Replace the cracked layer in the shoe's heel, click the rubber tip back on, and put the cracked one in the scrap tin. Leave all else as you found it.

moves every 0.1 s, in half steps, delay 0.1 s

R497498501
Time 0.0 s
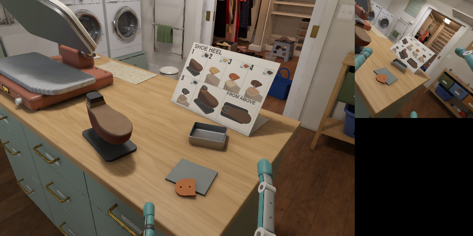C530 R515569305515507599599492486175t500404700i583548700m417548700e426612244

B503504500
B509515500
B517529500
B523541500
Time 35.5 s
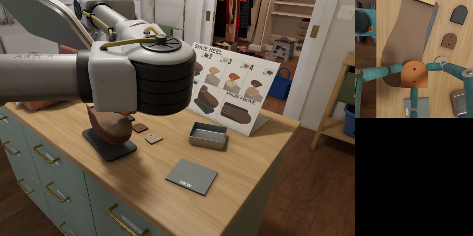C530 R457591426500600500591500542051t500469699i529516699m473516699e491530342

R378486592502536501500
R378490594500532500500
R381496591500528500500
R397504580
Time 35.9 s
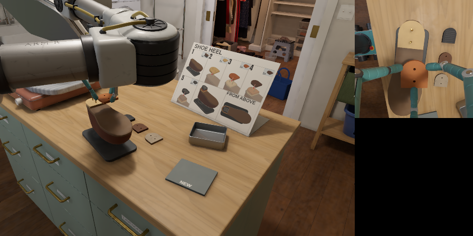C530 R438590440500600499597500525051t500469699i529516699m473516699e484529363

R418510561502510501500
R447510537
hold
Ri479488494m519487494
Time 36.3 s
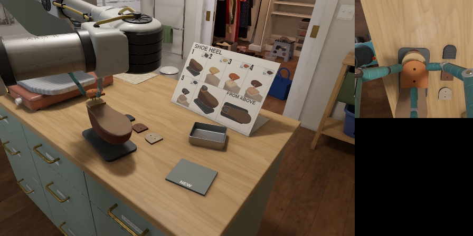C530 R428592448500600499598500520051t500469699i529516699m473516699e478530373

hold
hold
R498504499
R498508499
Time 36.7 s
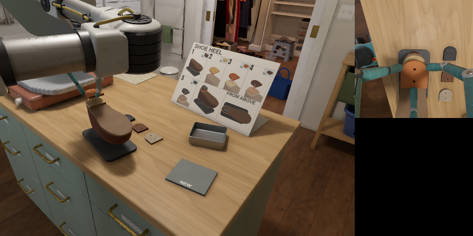C530 R428592449500600500598500520051t500469699i528517699m472516699e479530373

R498510499
R496510499
R496512499
R496512499i480486494m520489494
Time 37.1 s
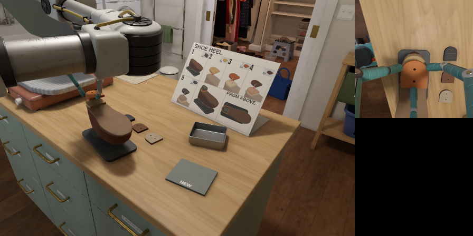C530 R428594449500600500598500521051t500469699i528517699m472516699e479531373

hold
hold
hold
hold
R496514499e501502498
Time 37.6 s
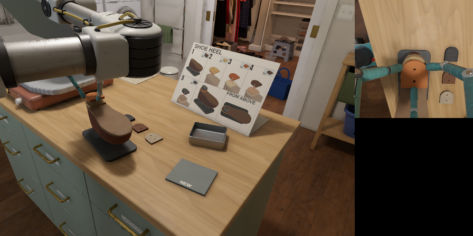C530 R428595449500600500598500521051t500469699i529516699m473516699e479532373

R498528499t500511497i484490496m515491496
R498528499t500504499i495497499m505497499
Rt500499500i501500500m499500500
R496506499t500499500i501501500m499501500
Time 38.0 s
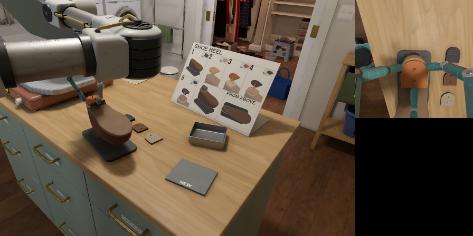C530 R428599449500600500598500521053t500468699i530517699m472516699e479533373

Rt500499500i501501500m498501500
Rt500498500i502501500m498501500
Ri502501500m498501500
hold
R498494499t500497500i502501500m497502500
R504474501i501501500
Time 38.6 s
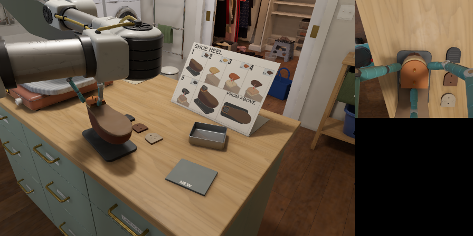C530 R428599448500600500598500521059t500465699i533518699m469518699e479533373

R513452504t500497500
R547440511t500498501
R582446519
R612472525
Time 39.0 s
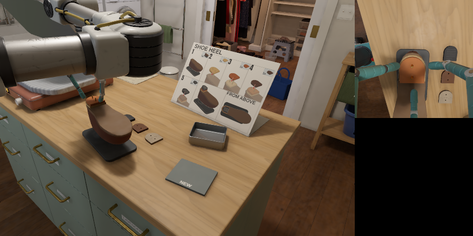C530 R432593450500600500598500521064t500461699i533519699m467519699e480529371

R624504527
R622538526
R614566525
R596592522e506538489
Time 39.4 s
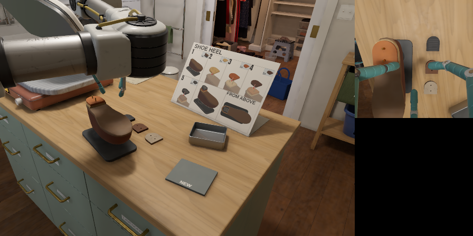C530 R451594454499600500598501521064t500461700i533519699m467520699e482532367

R579610516
R558622511
R540626507
R524614504
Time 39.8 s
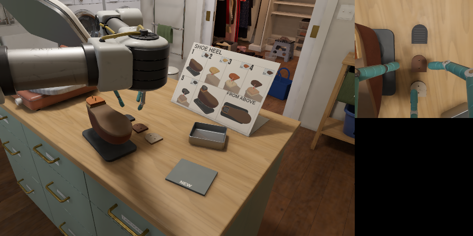C530 R464611456499600499598501520064t500461700i533519699m467520699e482540366

R509592503
R502558501
hold
hold
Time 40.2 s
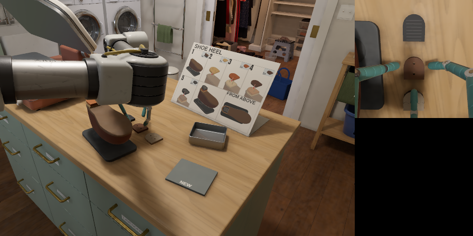C530 R466625457500600500598500521064t500461700i533519699m467520699e481546366

hold
hold
hold
R497512501
R497526501
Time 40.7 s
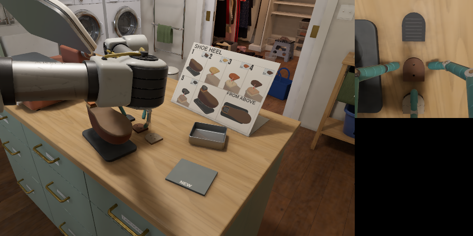C530 R466626457500600500598500521064t500461700i533519699m467520699e481546366

R497534501
R497532501
hold
R496510499
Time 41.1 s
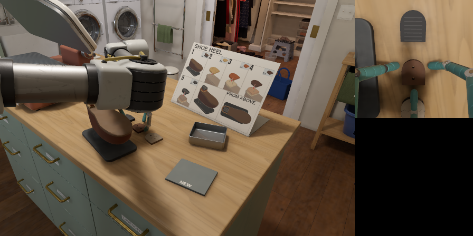C530 R466631457500600500598500520064t500461700i533519699m467520699e480549367

hold
Rt500503500i498499501m502498501
Rt500508500i493496501m507495501
Rt500512500i490494500m510494500
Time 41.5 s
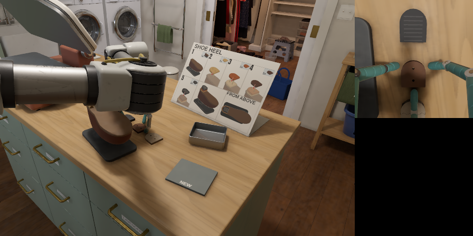C530 R466632457500600500598500521063t500463700i533519700m467520699e480549367

Rt500503499i496498499m504497499
Rt500509498i489493497m512493497
Rt500515496i481489494m519489494
R496498501t500517496i479488494m521488494
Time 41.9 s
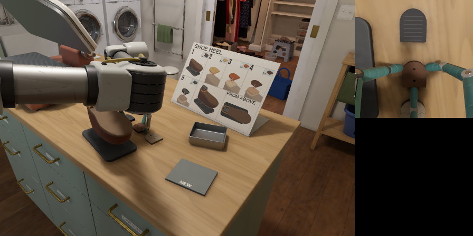C530 R466632457500600500598500521048t500471699i527516699m473516699e480549367

R496484501i479488494e501488503
R498472499i479487494
R498470499
hold
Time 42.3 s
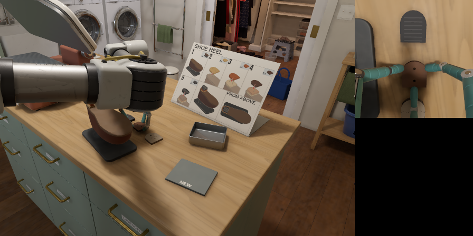C530 R466629457500600500598500521047t500471699i527516699m474516699e481547367

hold
R497494501
hold
hold
R496472499
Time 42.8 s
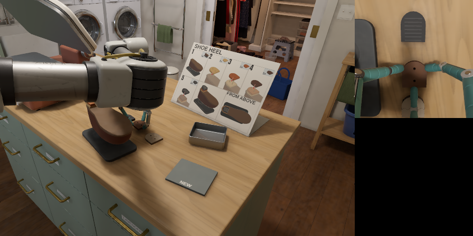C530 R466628457500600500598500521047t500471699i527516699m474516699e481547367

R494444498
R491406497
R482382496e508442501
R473368493
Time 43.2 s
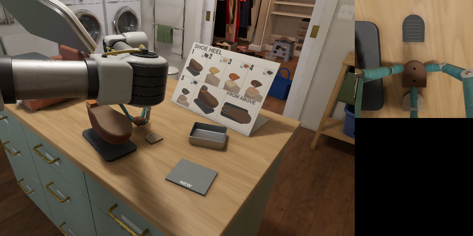C530 R465620457500600500598500520047t500471699i527516699m474516699e482542366

R459364490
R441370487
R422382482
R400404477498502499500
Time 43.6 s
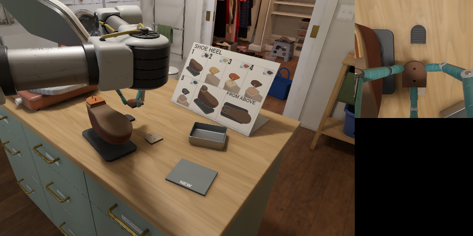C530 R459599456500600501598500520047t500471699i526516699m474516699e482532367

R385430472i480486494
R374462468
R369488469e485490525
R387508473
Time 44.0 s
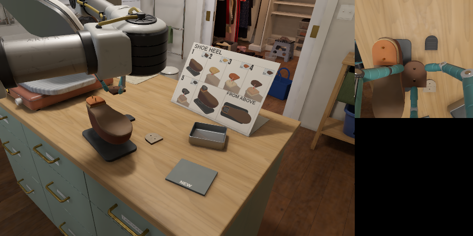C530 R442589452501600500598499520047t500471699i527515699m474516699e480528370

R410518478
R444518485
R471510492
hold
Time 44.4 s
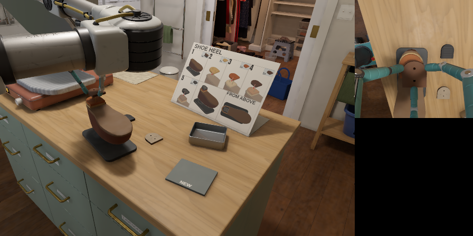C530 R429591448501600500598499520047t500471699i527515699m474516699e479529373

hold
hold
hold
R498502499
R498508499
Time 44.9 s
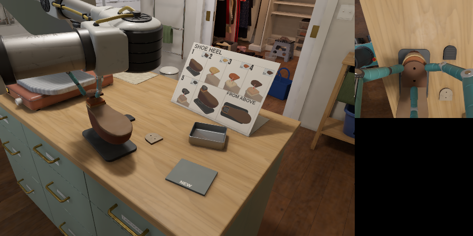C530 R428592448500600500598500520047t500471699i527515699m474516699e479529373

R498510499
R498512499
R496512499
R496512499
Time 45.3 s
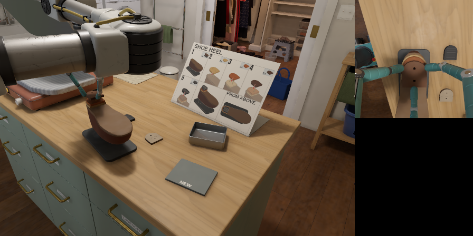C530 R428594448500600500598500520047t500471699i527515699m474516699e479530373

hold
hold
hold
R496494501
R496486501
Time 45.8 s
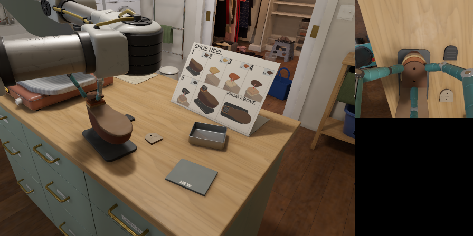C530 R428594448500600500598500519047t500471699i527515699m474516699e479530373

R496486501
hold
R496492499
hold
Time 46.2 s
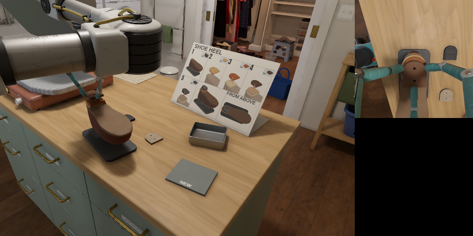C530 R428593448500600500598500520047t500471699i527515699m474516699e479530373

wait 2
R498500499
R498502499500502500500
R498506499
R498508499
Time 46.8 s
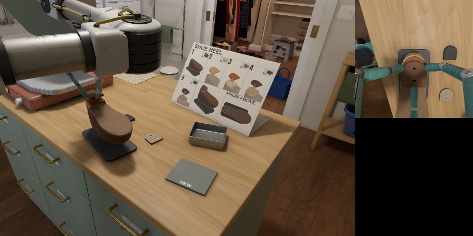C530 R428593448500600500598500519047t500471699i527515699m474516699e479530373

R496510499
R496510499
hold
hold
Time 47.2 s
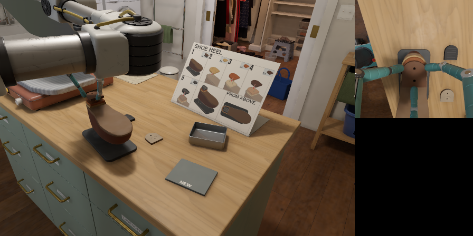C530 R428595448500600500598500519047t500471699i527515699m474515699e479531373

R498500499
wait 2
R498506499
R498514499t500512497i484490495m514491496
R498514499t500504499i495497499m505497499
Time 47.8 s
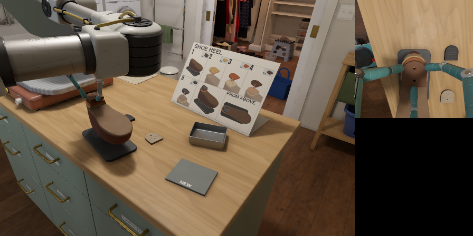C530 R428595448500600500598500519047t500471699i527515699m474515699e479532373

Rt500499500i501500500m499500500
Rt500499500i501501500m499501500
R496500499t500499500i501501500m498501500
Rt500498500i502501500m498501500
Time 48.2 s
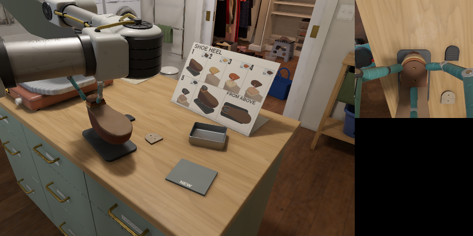C530 R428597448500600500598500519052t500468699i529516699m473516699e479532372

R497496501t500498500i502501500m498502500
R503476505t500495500i504503500m496502500
R509452516i502502500
R531440540
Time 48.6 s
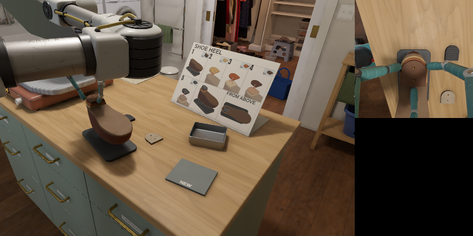C530 R429595449500600500598500519060t500464699i532518699m469518699e479531373

R554442566t500498501m498501501
R573470585e479482531
R580502594500498500500e475498536
R576544587e476516534
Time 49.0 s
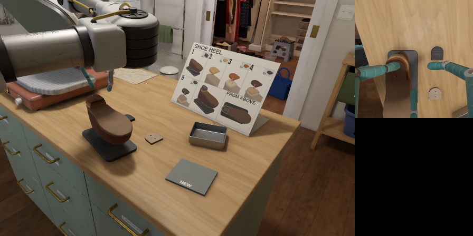C530 R439589461499600499598501519063t500462700i532518699m467519700e475528378

R568576575
R552604558
R539622542
R524632529
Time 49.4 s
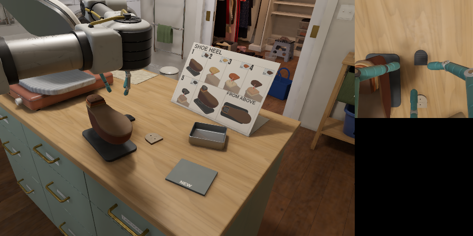C530 R449603471499600499598501520063t500462700i532518699m467519700e472534383

R515632520503498497500e487564508
R507616511
R503592505
R500558500
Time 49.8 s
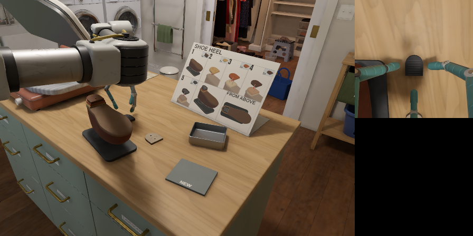C530 R451622474500600499598500520063t500462700i532518699m467519700e470543384

hold
R498510499
hold
hold
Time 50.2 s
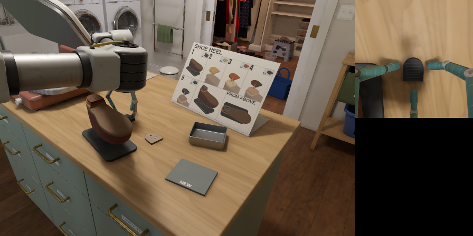C530 R451626474500600500598500520063t500462700i532518699m467519700e469545384

hold
R496514499
R496528499500502500500
R496536499
R496532499
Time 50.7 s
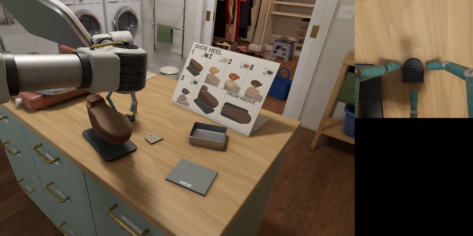C530 R451628474500600500598500520063t500462700i532518699m467519700e469546384

hold
R496508501
hold
Rt500503500i498499501m503498500
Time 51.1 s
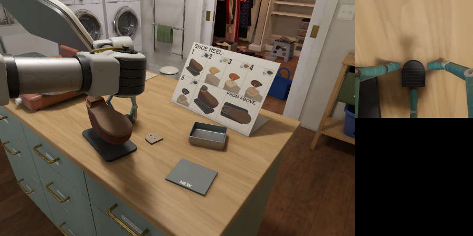C530 R451632474500600500598500519063t500462700i532518699m467519700e469549384

Rt500509500i493496501m508495500
Rt500512500i490494501m511494500
Rt500501500i498499500m501499500
Rt500507498i490494498m509495498
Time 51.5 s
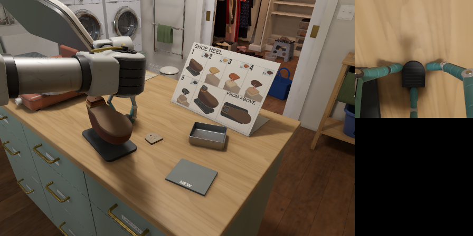C530 R451632474500600500598500520049t500470700i527516700m473516700e469549384

Rt500513496i482490495m516490495
R497498497t500518495i477487493m522487493
R497486497
R499472497i478487493
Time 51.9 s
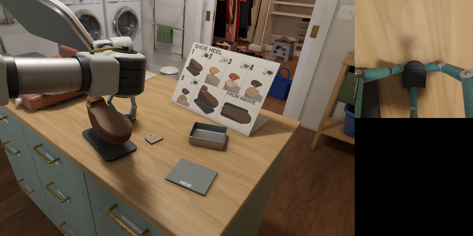C530 R451632474500600500598500520045t500472698i526516699m475515699e469549384

R498470499
Rm520489494
hold
hold
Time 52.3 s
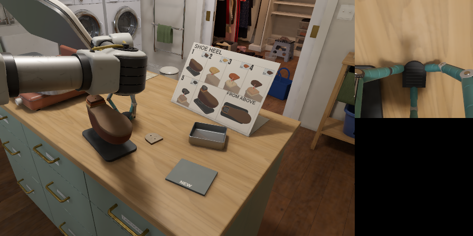C530 R451629474500600500598500520045t500472698i526516699m475515699e469547384

hold
R496474499
R496448499
R493412496e509454499
R491388491e511442497
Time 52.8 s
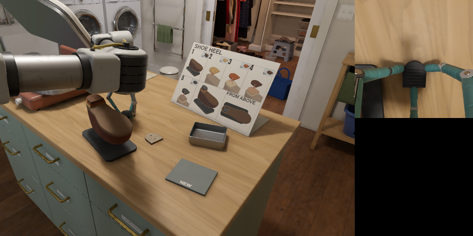C530 R451624474500600500598500520045t500472698i526516699m475515699e470544383

R484372484500498500500e512436496
R476370477e514436490
R465374465
R456380454
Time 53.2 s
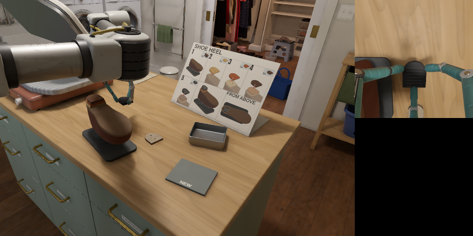C530 R449605472500600501598500520045t500472698i526516699m475515699e472534382

R441398436
R429420422
R420454410
R419482408e525492462
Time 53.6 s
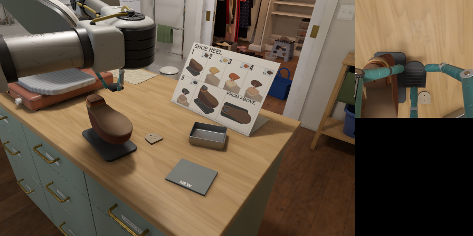C530 R440590462500600501598500520045t500472698i526516699m475515699e476528376

R428506419497498501500t500514497i478486493m521489494
R444518439
R464516463
hold
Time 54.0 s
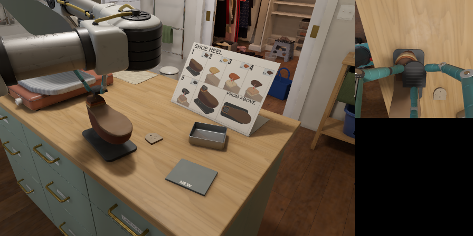C530 R430591450500600501598500521045t500472699i526515699m475515699e479529373

hold
hold
hold
R496498499
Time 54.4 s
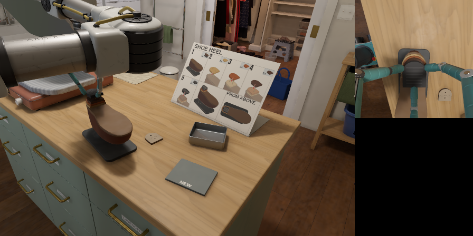C530 R428592448500600500598500521045t500472699i526515699m475515699e479529373

Rt500519495i472484490m525486491
Rt500532489i457475480m541477481
Rt500540485i448470473m549472475
Ri448469472m549472474
Rm549471474
hold
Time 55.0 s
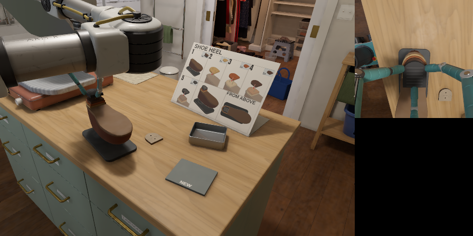C530 R428592448500600500598500521044t500473698i525516699m476515698e479529373

hold
R496504499
R496508501501502498500
R496510501
R496510501
R496510499
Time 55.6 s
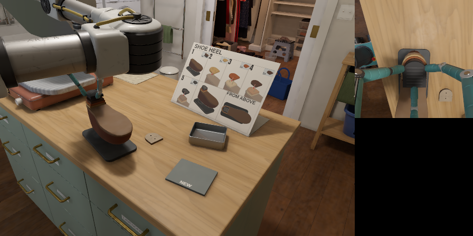C530 R428593448500600500598500520044t500473698i525516699m476515698e479530373

R498510499500500500500
R498514499
R498518499
R498522499
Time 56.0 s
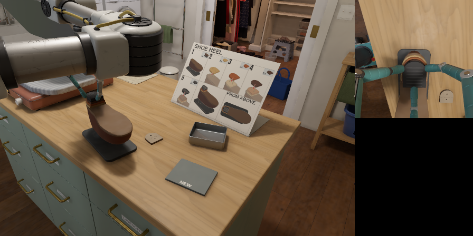C530 R428595448500600500598500521044t500473698i525516699m476514698e479531373

R498528499
R498528499i450468473m550472475
Rt500540484i450470474m549471475
hold
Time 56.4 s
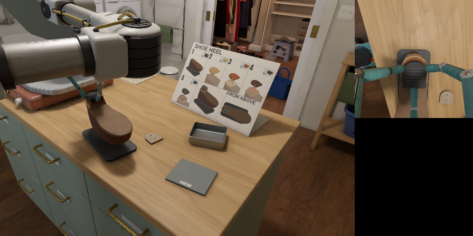C530 R428596448501600501598499521044t500473698i525515698m476514698e479532373

hold
hold
R498514499
R498504499
R498496499
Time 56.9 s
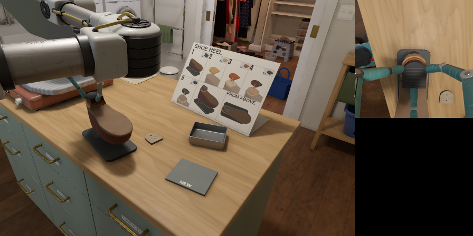C530 R428595448501600501598499521044t500473697i525516698m476514698e479532373

R498490499
R498488499
hold
hold
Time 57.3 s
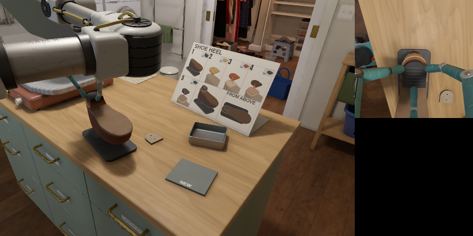C530 R428595448500600500598500521044t500473697i525516699m476514698e479531373

hold
Rt500521494i473484491m526485491
Rt500501500i500500501m500500501
Rt500499500i501500500m499500500
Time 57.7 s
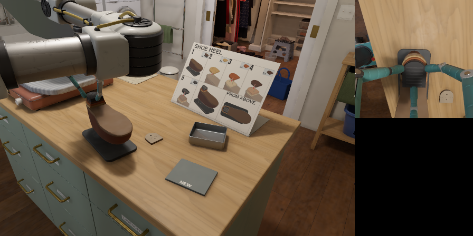C530 R428595448500600500598500521046t500471698i526516699m475514699e479531373

Rt500499500i501501500m499501500
Rt500499499m499501499
Ri500501499
R503488499t500495500i505503500m495503500
